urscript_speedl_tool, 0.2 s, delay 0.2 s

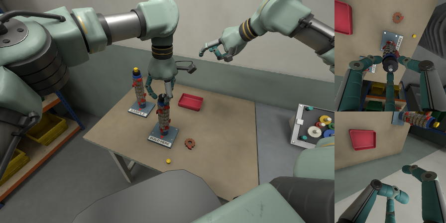R 175 239 558, -47 71 52, -47 -71 53, 55, tips 0 28 102, 34 19 147, -35 20 147. L -15 315 389, 0 100 -2, 37 -1 -93, 43, tips 0 29 146, 25 -15 147, -25 -15 147. Base. Head -22 45. Camera 551, 0 71 70, 100 0 0

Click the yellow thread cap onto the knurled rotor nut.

speedl(in_tool([0.000, 0.000, 0.000, 0.00, 0.00, 0.00]), a=5) # right
rq_move(156) # right
set_thumb([0.000, 0.000, 0.000]) # right
set_index([0.000, 0.000, 0.000]) # right
set_middle([0.000, 0.000, 0.000]) # right
speedl(in_tool([-0.001, -0.002, 0.001, 0.00, -0.02, -1.99]), a=5) # left
rq_move(179) # left
set_thumb([0.000, 0.000, 0.000]) # left
set_index([0.000, 0.000, 0.000]) # left
set_middle([0.000, 0.000, 0.000]) # left
set_base([0.000, 0.000, 0.00])
set_head([0.00, 0.00])
